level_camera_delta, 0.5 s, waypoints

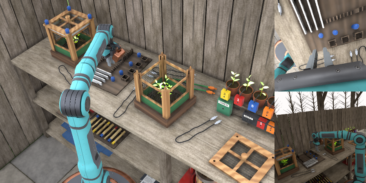R -267 1280 1617, 1 100 0, 64 0 77, 19. Base. Camera 2298, -6 69 73, 100 9 0

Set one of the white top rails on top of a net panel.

R407601608500491501500 B500500500
